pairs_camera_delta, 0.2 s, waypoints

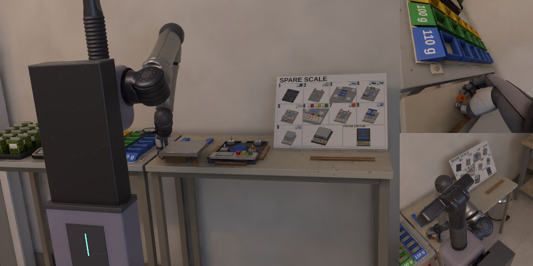R -151 90 1843, 8 96 25, -20 -23 95, 12, tips 13 26 104, 20 50 105, 6 52 105, -8 34 54. Base. Camera 550, -8 -96 -25

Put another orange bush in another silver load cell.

position x=+0 y=-5 z=+0 rotation rx=-0.2 ry=+0.0 rz=-0.1 grip=-12 thumb thumb_x=+1 thumb_y=+9 thumb_z=-3 index index_x=-1 index_y=-5 index_z=-1 middle middle_x=+0 middle_y=-4 middle_z=-1 ring ring_x=+0 ring_y=+0 ring_z=-2 | base forward=+0 left=+0 turn_left=+0.0
